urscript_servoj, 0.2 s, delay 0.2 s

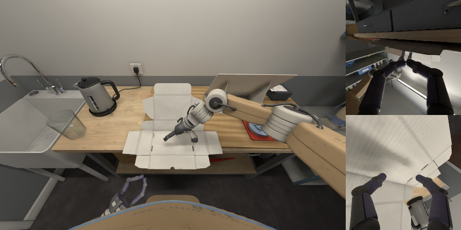R joints 68 13 -80 81 -61 -11 19, 411 10 69, 7 50 -86, -63 69 35, 67, tips 0 -47 146, 0 36 147. L joints -5 40 -93 92 62 27 -61, 217 129 28, 77 -64 0, 64 77 0, 1, tips 0 15 143, 0 -3 143. Torso joints 627. Base. Head 0 48. Camera 93 1 594, 67 0 -75, 0 -100 0
servoj([1.1867, 0.2334, -1.3884, 1.4103, -1.0715, -0.1934, 0.3260]) # right
rq_move(119) # right
set_thumb([0.000, -0.047, 0.146]) # right
set_index([0.000, 0.036, 0.147]) # right
servoj([-0.0871, 0.6903, -1.6214, 1.5970, 1.0865, 0.4665, -1.0701]) # left
rq_move(252) # left
set_thumb([0.000, 0.015, 0.143]) # left
set_index([0.000, -0.003, 0.143]) # left
set_torso([0.627])
set_base([0.000, 0.000, 0.0000])
set_head([0.0016, 0.8393])

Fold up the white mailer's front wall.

servoj([1.1211, 0.2601, -1.3243, 1.4274, -1.0566, -0.2612, 0.5460]) # right
rq_move(155) # right
set_thumb([0.000, -0.038, 0.146]) # right
set_index([0.000, 0.027, 0.146]) # right
servoj([-0.0845, 0.5709, -1.6128, 1.5232, 1.0533, 0.4387, -1.1117]) # left
rq_move(255) # left
set_thumb([0.000, -0.009, 0.131]) # left
set_index([0.000, 0.028, 0.120]) # left
set_base([0.000, 0.000, -0.0001])
set_head([0.0035, 0.8375])
